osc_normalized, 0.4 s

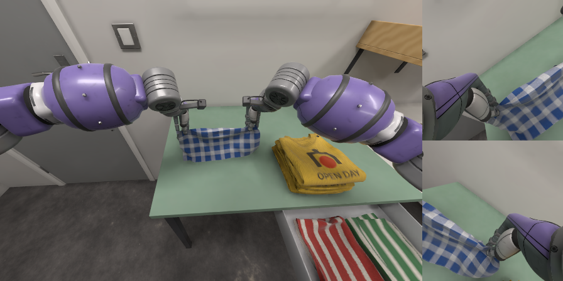R 588 -141 924, 0 0 -100, 100 6 0, 0, tips 14 38 125, 21 49 125, 2 47 125, -13 47 122. L 574 92 921, 0 0 -100, -100 -6 0, 0, tips 15 -36 124, 21 -49 125, 8 -49 125, -13 -47 122. Base. Head 0 45. Camera 186 0 1250, 71 0 -71, 0 -100 0

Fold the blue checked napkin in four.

[-0.022, -0.004, 0.228, 0.000, 0.000, 0.000, 1.00, 0.000, 0.000, 0.000, 0.000, 0.000, 0.000, 0.000, 0.000, 0.000, 0.000, 0.000, 0.000, -0.025, 0.000, 0.229, 0.000, 0.010, 0.001, 1.00, 0.000, 0.000, 0.000, 0.000, 0.000, 0.000, 0.000, 0.000, 0.000, 0.000, 0.000, 0.000, 0.000, 0.000, 0.000, 0.000, 0.000]
